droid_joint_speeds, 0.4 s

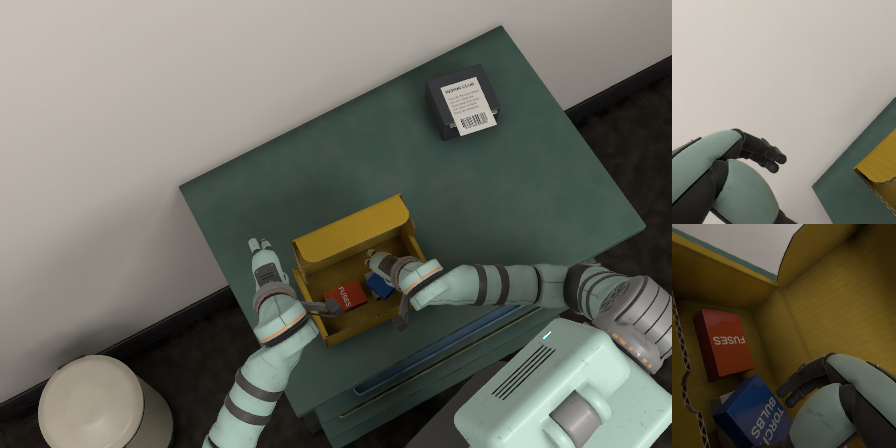R joints 19 21 -38 112 28 -103 71, 426 -126 836, 2 -16 -99, 100 8 1, 48, tips 13 7 105, 17 68 105, 3 68 106. L joints 55 37 -38 119 61 -98 79, 509 56 1086, 26 -14 -95, -90 32 -29, 74, tips 13 3 105, 17 -83 105, 4 -83 106. Torso joints 303. Base. Camera 55 253 2469, 29 -22 -93, -70 -72 -5

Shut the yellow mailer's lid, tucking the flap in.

[-0.35, 0.06, 0.32, 0.59, 0.23, -0.08, 0.22, 0.07, 0.000, -0.028, 0.000, 0.000, 0.032, 0.000, 0.000, 0.032, 0.000, 0.12, -0.45, -0.34, -0.27, -0.22, -0.09, 0.10, 0.00, 0.000, 0.006, -0.001, 0.000, -0.005, 0.000, 0.000, -0.003, 0.000, -0.001, 0.000, 0.000, 0.000]
